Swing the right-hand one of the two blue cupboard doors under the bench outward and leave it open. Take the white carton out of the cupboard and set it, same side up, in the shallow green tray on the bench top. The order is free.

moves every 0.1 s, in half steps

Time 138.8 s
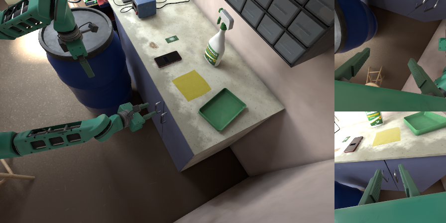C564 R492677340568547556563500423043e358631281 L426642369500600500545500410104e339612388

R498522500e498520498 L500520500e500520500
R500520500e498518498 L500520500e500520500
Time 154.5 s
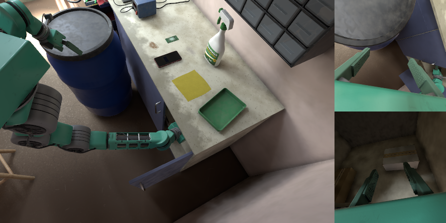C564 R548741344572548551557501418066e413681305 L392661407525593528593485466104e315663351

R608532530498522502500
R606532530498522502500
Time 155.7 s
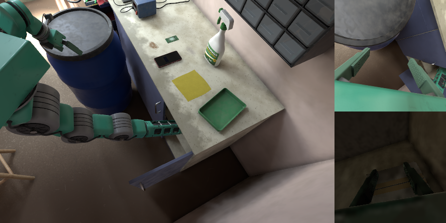C564 R587754357580551533538500408066e457675316 L392661407525593528593485466104e315663351

hold
R500506500
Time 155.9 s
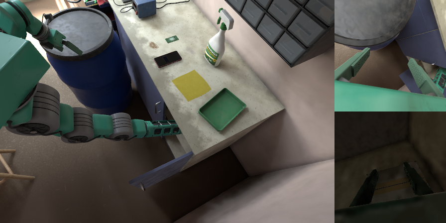C564 R587754357580551533538500408066e457675316 L392661407525593528593485466104e315663351

R496518498
R496528498
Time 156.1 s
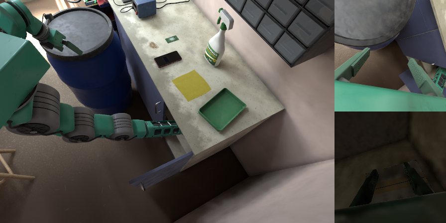C564 R587757356580551533538500408066e458676316 L393661407525593528593485466104e315663351

R496528500
R500520500
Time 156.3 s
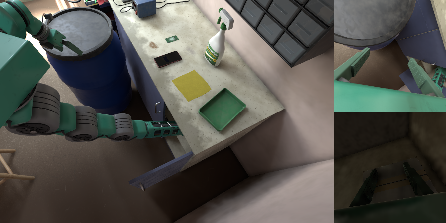C564 R587759356580550533538500408066e458677316 L392661407525593528593485466104e315663351

R500516500500500502500
R484516497
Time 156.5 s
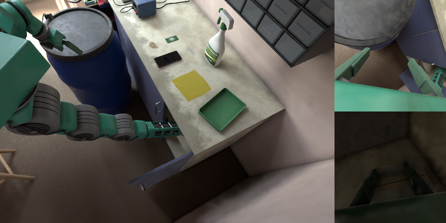C564 R588759357580550533538500408066e459678316 L393661407525593528593485466104e315663351

R462514496
R442514493500498502500
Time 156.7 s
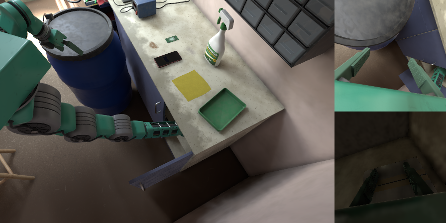C564 R586759356580550533538500408066e456679316 L393661407526593528593485466104e315663351

R433514488
R433514484500498504500
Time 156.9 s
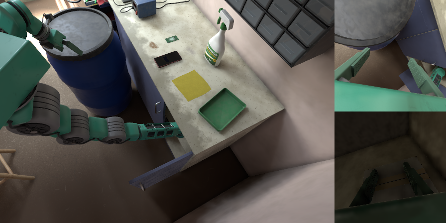C564 R578759355580549534539500408066e449681314 L393661407525593528593485466104e315663351

R437514482
R437514480498498504500
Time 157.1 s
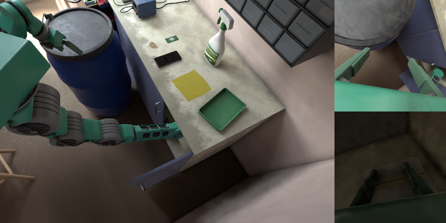C564 R573759353580550534539500408066e443682312 L393661407525593528593485466104e315663351

R435514478
R435514476500498504500
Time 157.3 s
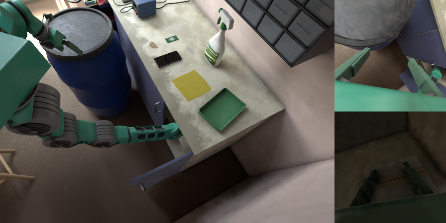C564 R569759352580550534540500408066e437683311 L393661407525593528593485466104e315663351

R437514474
R440514472
